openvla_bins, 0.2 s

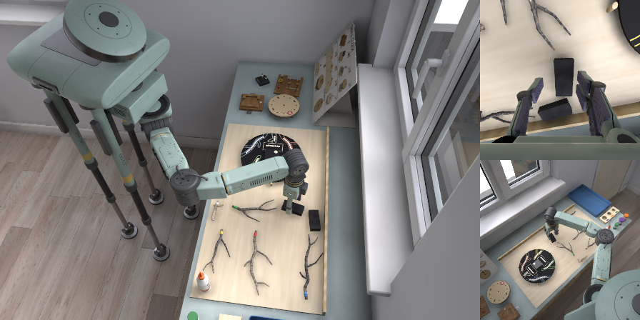R 194 162 1479, 5 63 78, 41 -72 55, 60. Base. Camera 1338, -5 -61 -79

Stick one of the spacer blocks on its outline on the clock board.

132 128 133 132 124 126 127 128 128 128
